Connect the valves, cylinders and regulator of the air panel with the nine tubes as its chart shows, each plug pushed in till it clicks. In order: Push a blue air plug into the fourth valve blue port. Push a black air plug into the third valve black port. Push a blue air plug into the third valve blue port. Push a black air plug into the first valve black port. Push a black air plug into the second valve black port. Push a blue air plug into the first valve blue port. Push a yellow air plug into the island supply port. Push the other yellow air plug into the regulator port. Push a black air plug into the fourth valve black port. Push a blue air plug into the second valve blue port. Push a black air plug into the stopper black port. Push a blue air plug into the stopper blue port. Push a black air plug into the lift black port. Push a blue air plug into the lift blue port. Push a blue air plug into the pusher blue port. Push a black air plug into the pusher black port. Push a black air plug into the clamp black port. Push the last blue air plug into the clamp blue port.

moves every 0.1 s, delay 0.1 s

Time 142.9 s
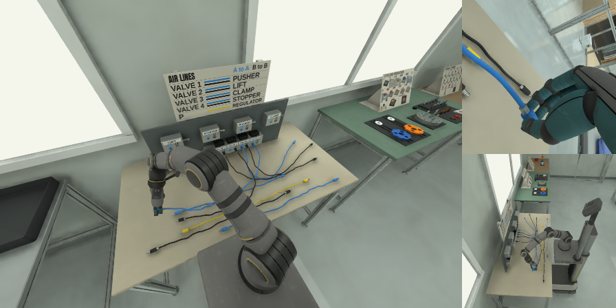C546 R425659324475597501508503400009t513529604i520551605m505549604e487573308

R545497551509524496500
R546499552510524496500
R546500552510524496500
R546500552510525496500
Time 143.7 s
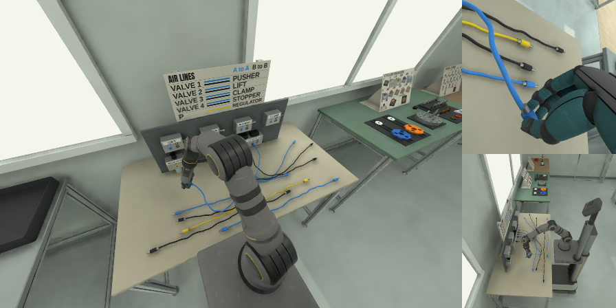C546 R454657358493595532456525414009t513529604i519551605m505549604e499565309

R546500552510525497500
R545500553510525496500
R545500553510525496500
R545500553510525496500
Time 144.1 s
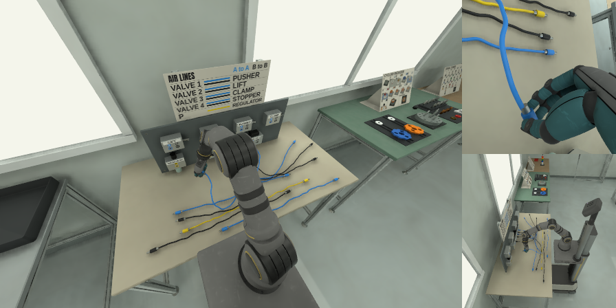C546 R468657374506591541436535431009t513529604i520551605m505549604e502565311

R544501552510524496500t500517494i499490497
R542504549510524497500
R533512544510522497500
R523520537508519497500
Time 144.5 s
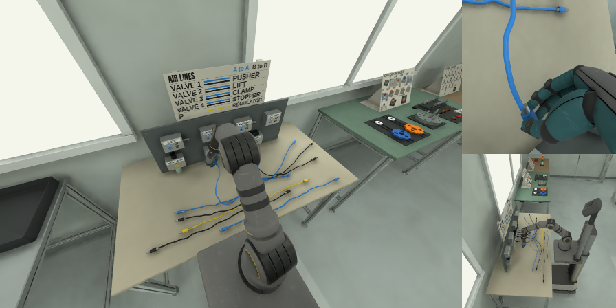C546 R481658389520586547423543453009t512529604i520550605m505549604e504568315

R510525531506514498500
R500526527
R495522521
R495517516
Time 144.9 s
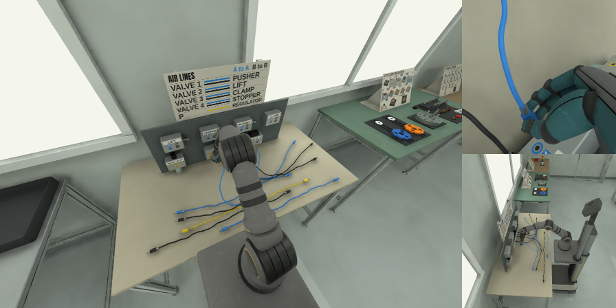C546 R484665397527583548419547465009t512528604i520550605m505549604e502575320

R496510510501500500500
hold
hold
hold
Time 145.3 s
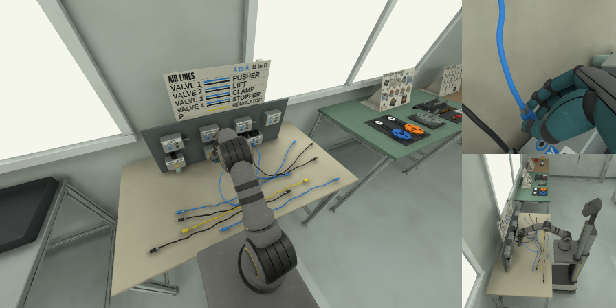C546 R482668401528583548419547466009t512528604i520550605m505549604e501578322

hold
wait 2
R500500502
R500502504
R500504507
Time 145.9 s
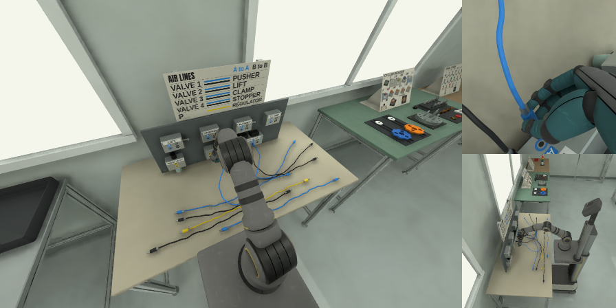C546 R482668401527583549419547466009t512528604i520550605m505549604e501579322

R500505509
R499504510
R498503510
R497501509
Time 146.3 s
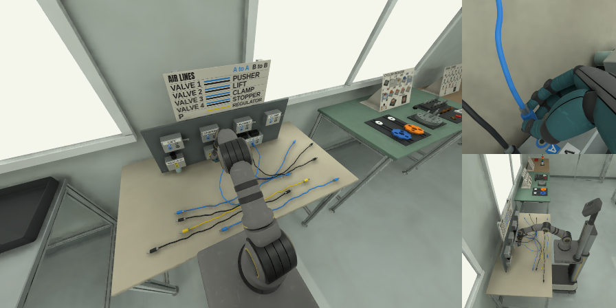C546 R482670403527583548419547465009t512528604i520550605m505549604e501582324

R497500509
R498499507
R498500505
R499499504
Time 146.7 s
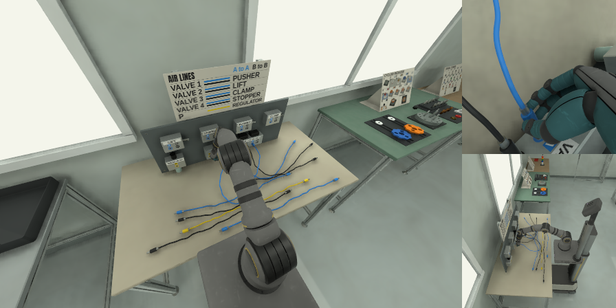C546 R481670406528583548419547465008t512529604i520550605m505549604e501584326

hold
hold
Rt502517493i498491496m500493497
hold
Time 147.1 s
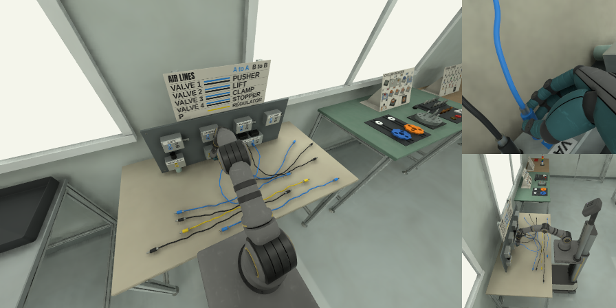C546 R481670407528583548419547465008t512529604i520550605m505549604e501584326

hold
hold
hold
R500500504500499500500t502524490i498487495m499489495
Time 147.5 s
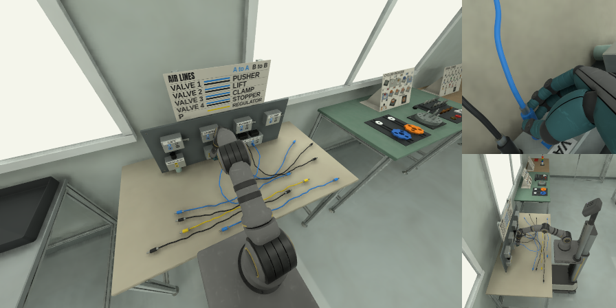C546 R481670407527583548419547465008t512529604i520551605m505549605e501584326

R499500507500498500500t503526488i498486494m499488494
R498500510500497500500t503527488i498485494m499487494
R497500512500497500500i497485494
R497500513500497500500
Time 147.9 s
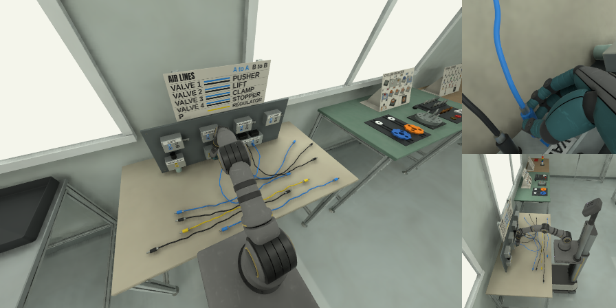C546 R480670408527583549420547464008t513529604i521550605m505549605e501587327

R497500513501497500500
R497500512
hold
R500500504501501500500t499525488i497483493m500486493
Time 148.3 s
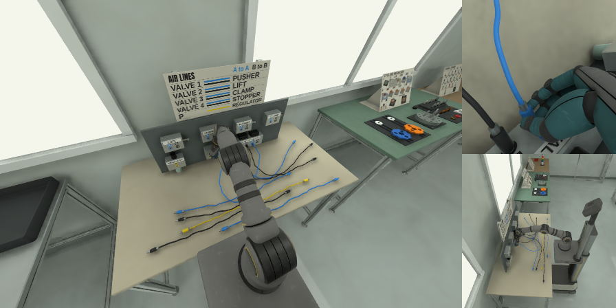C546 R479670411525583549421547461007t515530604i520551605m505550605e501590329

R501500500501503500500e495495496
R501500498t497525488
R501500499500503500500
hold
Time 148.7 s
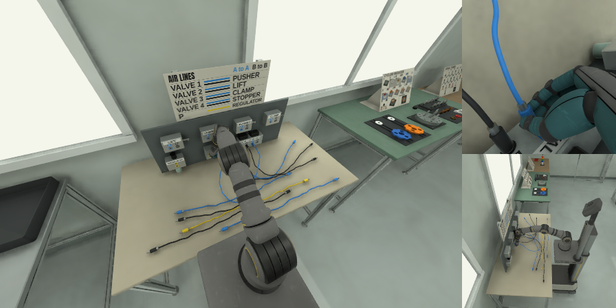C546 R480670410526583549420547463007t515530604i518551605m507550605e500588327

R501500500
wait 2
Rt498519492i499488496m498489495
Rt499507498i500496499m499496499
Rt500499500i500501500m500501500
Rt500499500i500501500
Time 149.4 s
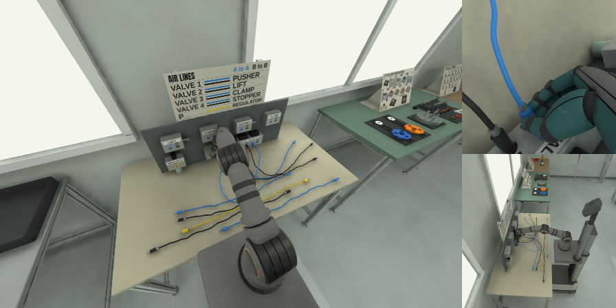C546 R480670410527583549419547464009t514529604i519551605m506550605e500588327

Rt500499500i500502500m501502500
Rt500498500i500502500m501502500
Rt500494500i500505500m500506500
Rt499493500i500505500m499507500
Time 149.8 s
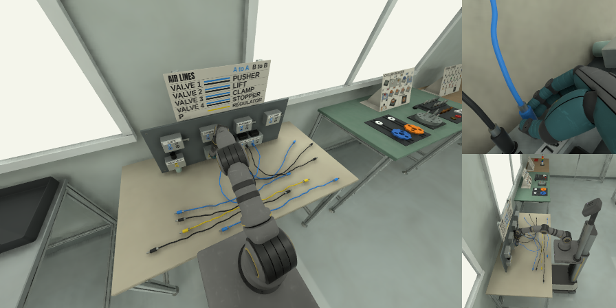C546 R480670410527583549419547464018t514524604i519556605m507555605e500588327

R500500500t499496500i501503500m499505500
Rt499498500i501500500m499501500
hold
R500497498t499500500
R499494495
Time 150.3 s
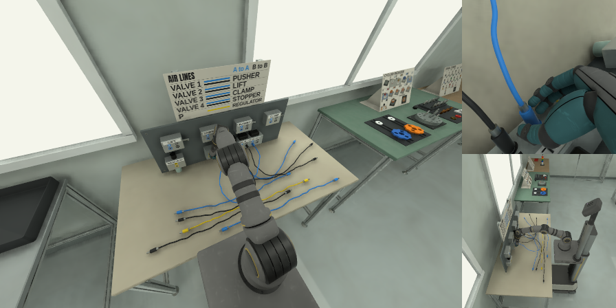C546 R480670409527583549419547464023t513521604i520557605m506557605e500588327

R499488488
R499482481
R502476473500501501500
R508472468500504502500
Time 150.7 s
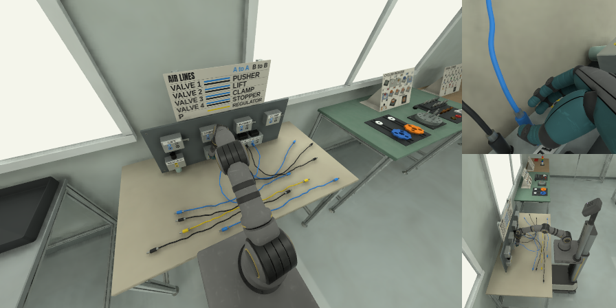C546 R479666405527583549419547465023t513521604i520557605m506557605e500581324

R522473470501509504500
R537477475502514506500
R554484481502519507500
R565491485502521508500
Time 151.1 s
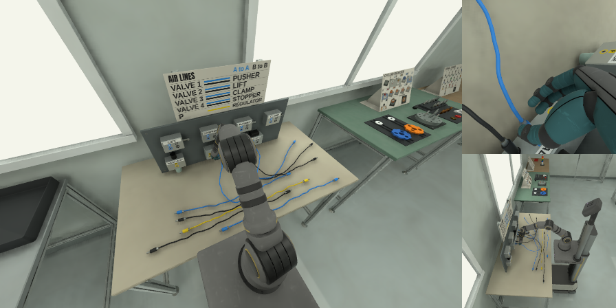C546 R488658397528583548413543475023t513521604i520557605m506557605e505569316

R572496486502523509500
R575499487503523509500
R576500487503523509500e531485489
R577500487503523509500e529488490
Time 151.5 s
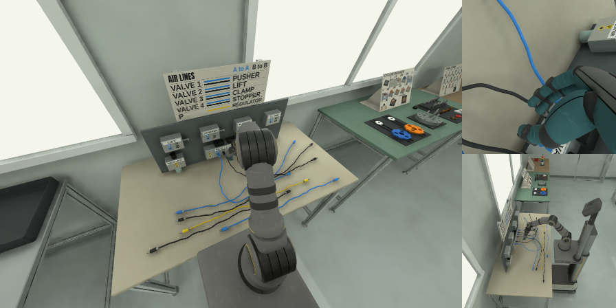C546 R513657392531585542406534501023t513521604i520557605m506557605e515562312

R576499487503523509500
R577499487503523509500
R576500486503523509500
R577500486503523509500
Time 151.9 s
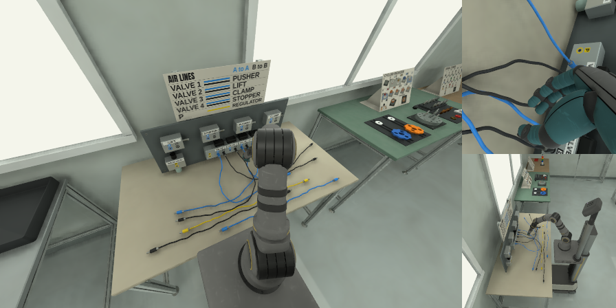C546 R533657388532587538406525522023t513521604i520557605m506557605e524560309

R576500487503523509500
R577500487503524509500
R576500487503524509500
R577499487503524509500
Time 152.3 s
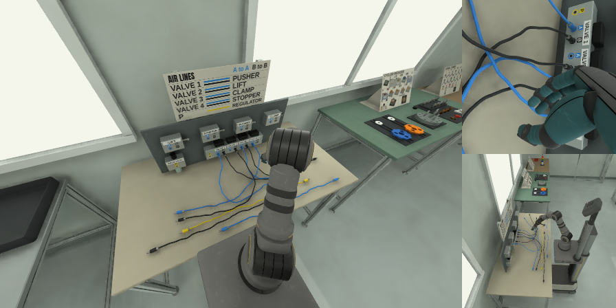C546 R556657384533589533412515545023t513521604i520557605m506557605e532561309

R576499487503523509500
R577499487503523509500
R577499487503523509500
R576500487503523509500
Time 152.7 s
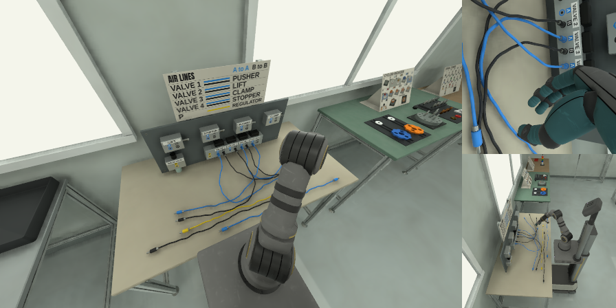C546 R579657380531591528425506566023t513521604i520557605m506557605e541564310

R573504487503523509500
R567511488504523509500e529523508
R553527491504523509500
R539542493503522508500
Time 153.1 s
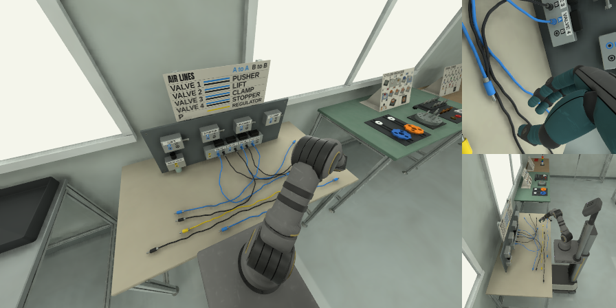C546 R600660376528593524443496582023t513521604i520557605m506557605e550570312

R524552496503519507500
R513553498502514505500
R506544499502509503500
R502531500
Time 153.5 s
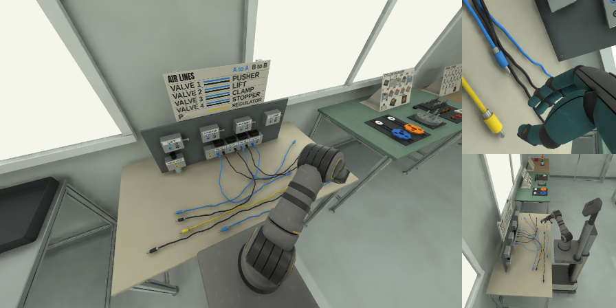C546 R606675375525594521458491590023t513521604i520557605m506557605e557580315

R500518500
R499508500500501500500
hold
hold
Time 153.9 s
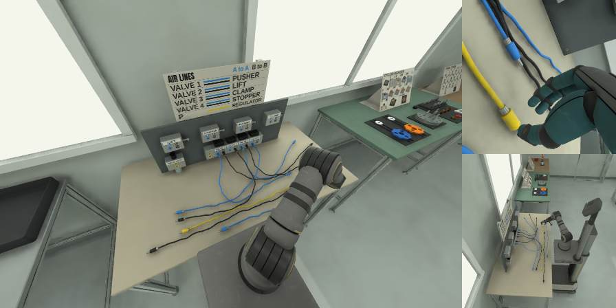C546 R606680375525594521460490591023t513521604i520557605m506557605e559582316

hold
hold
hold
R499500500
R498500500
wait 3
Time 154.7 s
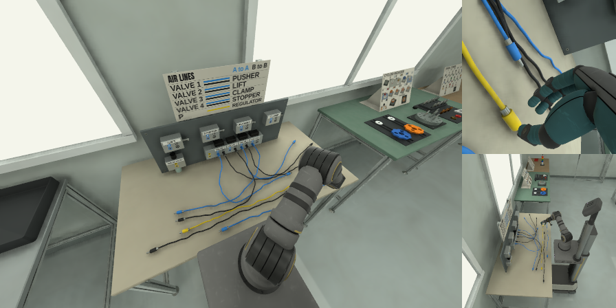C546 R606680375525594521460490591023t513521604i520557605m506557605e558582316

hold
R499503501
R499508501500501500500
R498514501500502500500
R498519500
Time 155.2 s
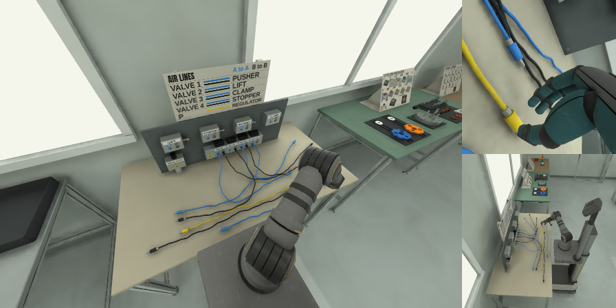C546 R606682375526594521460490591023t513521604i520557605m506557605e559583316

R498518500
R499515501
hold
R500505501
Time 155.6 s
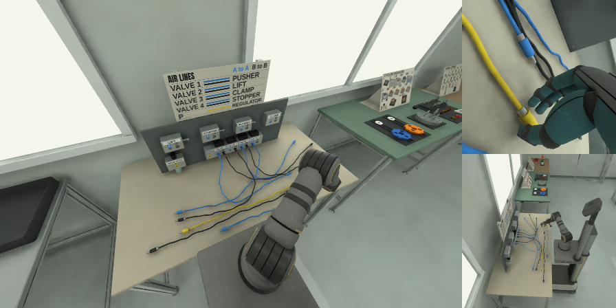C546 R606687375526594521461490592023t513522604i520557605m506557605e560586317

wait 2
R500501500
hold
Rt500502500i500497500m500497500
Rt500504500i500495500m500495500
Rt500504500i500495500m500495500
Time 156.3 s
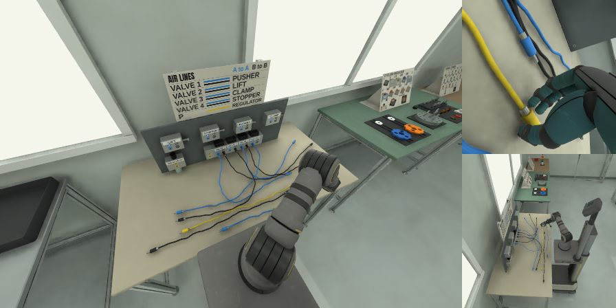C546 R606687375526594521461490592021t512522604i520556605m506556605e560586317

Rt501504500i500494500m500495500
Rt501504500i500494500m500495500
Rt501504500i500494500m500495500
Rt501499500i500499499m500494500
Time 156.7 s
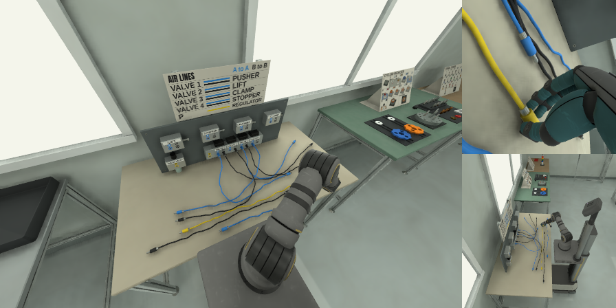C546 R606687375526594521461490592012t512525605i520550606m506550606e560586317

Rt501508498i499495498m499497498
Rt502516495i499492497m499495497
Rt503523492i498490496m499492495
R499500500t503521492
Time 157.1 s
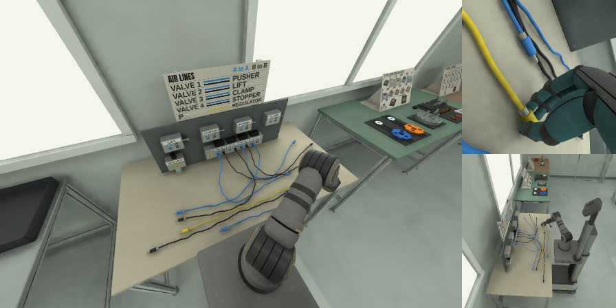C546 R606687375526594521461490592009t512526604i520549605m505548605e560586317

R499496500t503521492i498489496m499491496
R499490500
R499477501499499499500t502514495i499492497m500494497
R497463501499497499500i498491497
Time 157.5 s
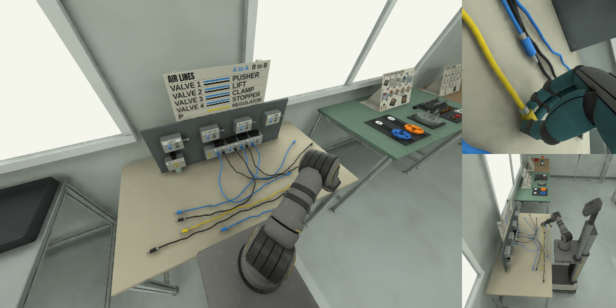C546 R605685375526594521461490592009t512527604i520549606m505548605e559584317

R493448501499492497500
R487438501498487495500i498492497
R479437502497482493500t502516495i498491497
R469443503497479492500t502518494m499493497
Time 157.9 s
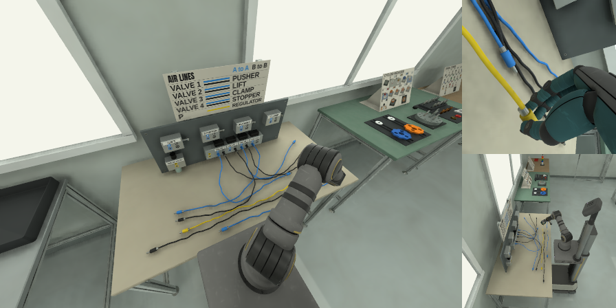C546 R603671375527594522454493588009t512527604i520549606m506548605e553574314

R454459504496478491500t502520493i498489496m499492497
R440475505496477491500t502521492m499491496
R429488507496477491500
R423495507497477491500
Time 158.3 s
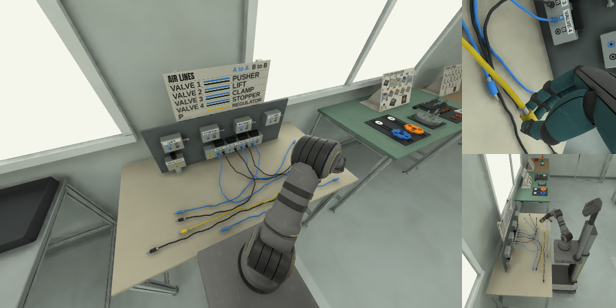C546 R590658376531592525435501576009t512527604i520549606m506549605e544565310

R420498508497477492500t503517494i498490496m499492496
R419500507497477492500t503515495i498491497m499493497
R419500507496477491500i498492497m499494497
R420500507496477491500
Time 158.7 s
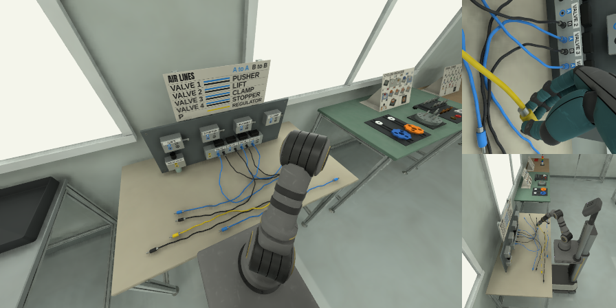C546 R566657379533590530419510558009t512527604i520548606m506549605e535560306

R420500507496477491500
R421500507497477491500
R420500507497477492500e471496498
R420500507497478492500
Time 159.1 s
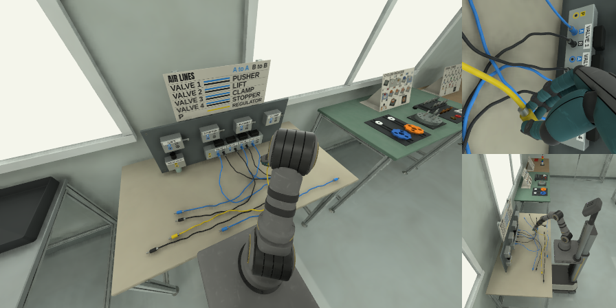C546 R542657381534587535409521536009t512527604i520549606m506549605e527557305

R420500507496478492500
R420500508496478491500
R421500508497477491500
R421500508497477491500t503516495i499491497m499493497
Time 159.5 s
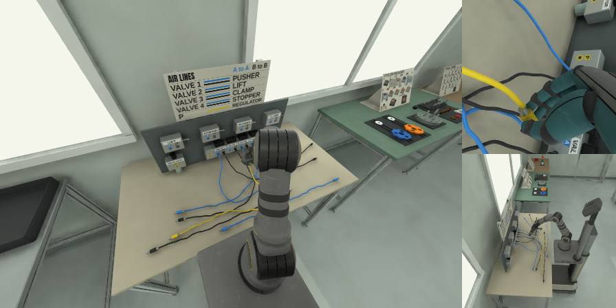C546 R518657384533586539406530513009t512527604i520549606m506549605e518558306

R421500507497477491500t503518494m499492497
R421500507497477491500t503520493i498489496m499491496
R422501507497478491500t504521492
R425504507497478491500
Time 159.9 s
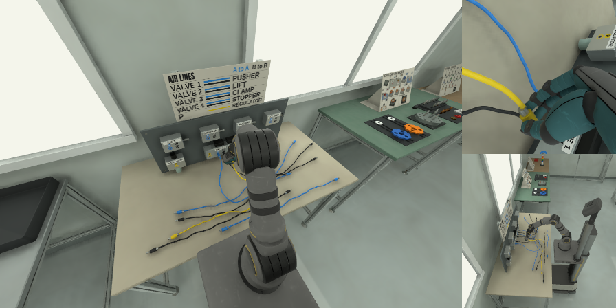C546 R491658387531584545409540487009t512527604i521548606m506549605e508562309

R436511508498480492500
R450519510498483493500
R466525515499488496500e476531520
R478527519499492498500e482531521
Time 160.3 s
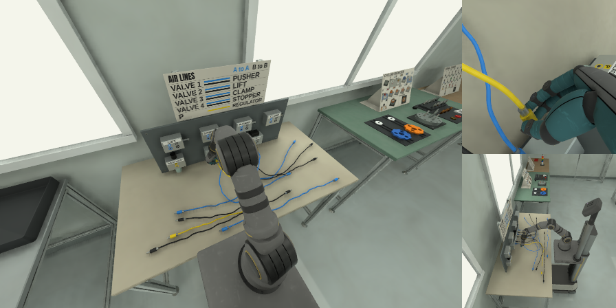C546 R475661389529583548416546470008t512527604i520549606m505549605e499569314

R487523519e488527518
R492516515e493520514
R496509509e497512508
R498504505e499506504
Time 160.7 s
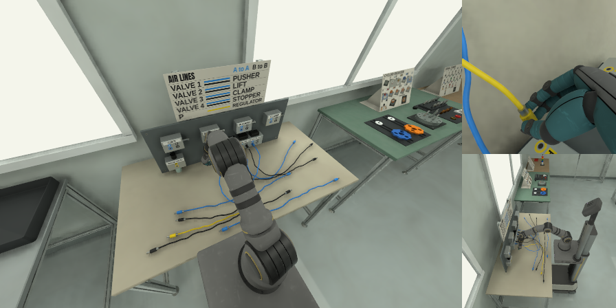C546 R470668394527583549419547466008t512527604i520549606m505549605e496577318

Rt503514495i498491496m499493497
hold
R501500500i498491497
Ri498492497m500494497
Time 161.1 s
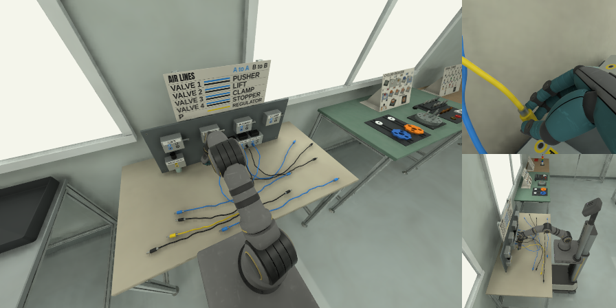C546 R470669395527583549419547466009t512527604i520548605m505548605e496577319

R501500500
R500500502500501500500
R500502505500502500500
R499504508501504500500
